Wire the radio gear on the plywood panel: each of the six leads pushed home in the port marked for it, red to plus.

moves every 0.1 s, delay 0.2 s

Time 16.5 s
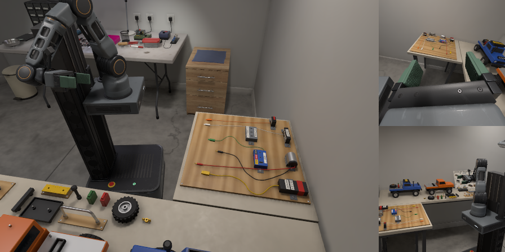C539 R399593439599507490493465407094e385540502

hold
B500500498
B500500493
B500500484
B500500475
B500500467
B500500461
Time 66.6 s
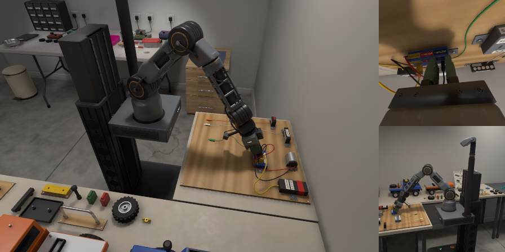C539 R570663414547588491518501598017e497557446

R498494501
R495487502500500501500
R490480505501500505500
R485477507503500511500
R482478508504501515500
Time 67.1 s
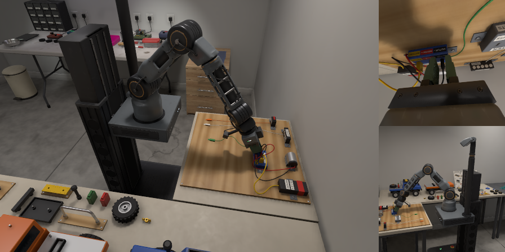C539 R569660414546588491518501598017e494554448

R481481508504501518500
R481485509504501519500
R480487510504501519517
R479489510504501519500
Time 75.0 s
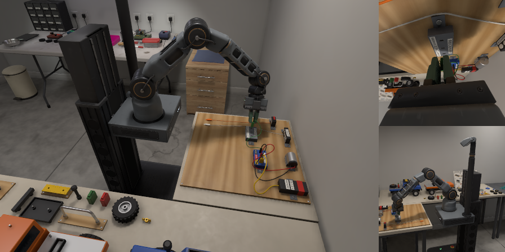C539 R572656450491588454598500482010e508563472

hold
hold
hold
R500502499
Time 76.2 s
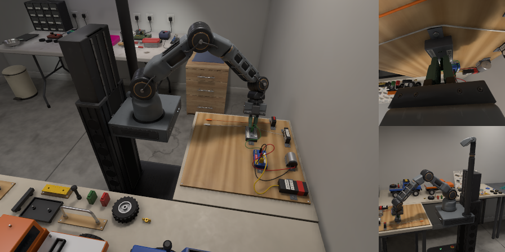C539 R572661450492588454598500482010e510565472

R500510500500500500500
R500512500
R499514500
hold
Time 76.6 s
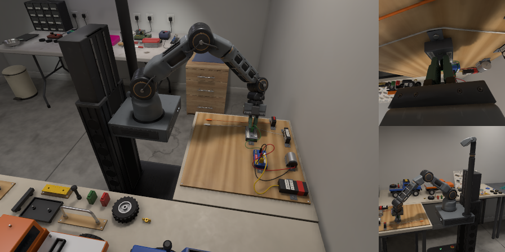C539 R572663450492587452598499482010e511566473

R499510500
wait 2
R499507500
R499503500
R499500500
R500498500
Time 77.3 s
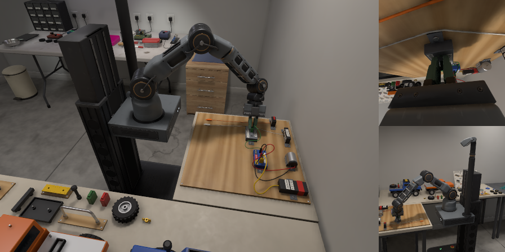C539 R572663450492587452598499482010e511566473

hold
R500498500
hold
hold
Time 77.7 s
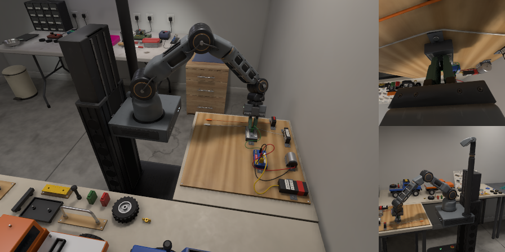C539 R572663450492588454598500482010e511566472

R500499500500500500510
R500499500500500500509
hold
R499500500499500500500
hold
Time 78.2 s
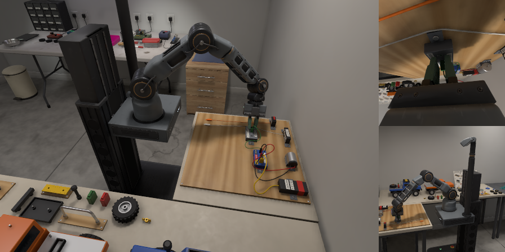C539 R572662450492588454598500482020e511566472

hold
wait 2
R500494502
R499488504501499500500
R495482508504496503500
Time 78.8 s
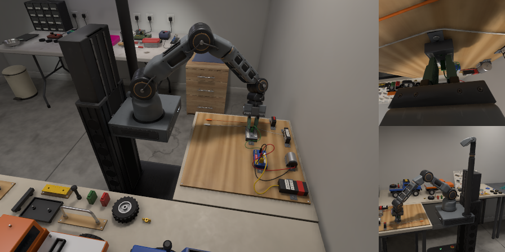C539 R572662450492588453598500482019e510565473

R491480510507493506500
R489481511510491508500
R488485510512489509500
R487488509512489510500
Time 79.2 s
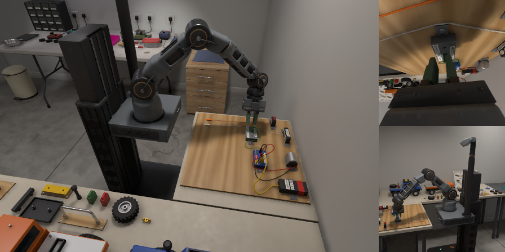C539 R569654454489591461599508491019e506560473

R486490509512489510515
R486490510512489510500
R484491510512489510500
R483492510512489510500
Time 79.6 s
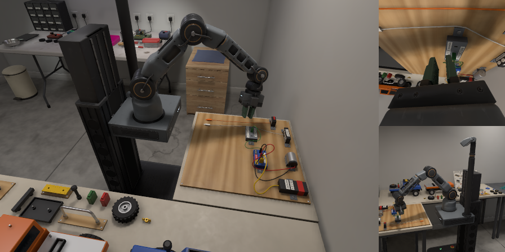C539 R564650458483595473598520508019e502556471

R483493510512488510500
R483494510512488510500
R482495510512489510500
R481496509512489510500
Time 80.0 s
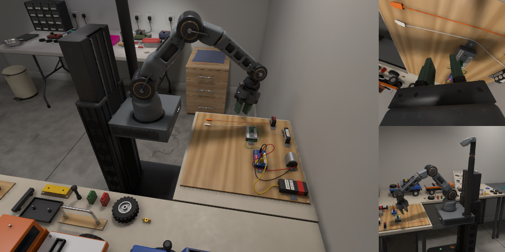C539 R556646462472595487590531531034e499554470

R481496509512489510500
R481497510512489510500
R481498510512489510500
R481499509512489510500
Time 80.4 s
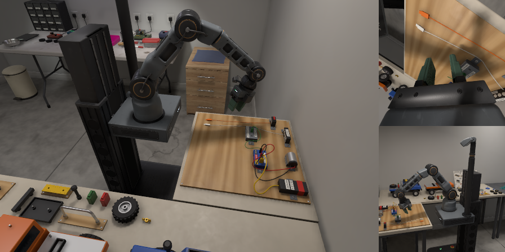C539 R549645466461592497580535548034e498553470

R482499508512489509500
R482501508512489509500
R482502508512489510500
R483503508512488510500
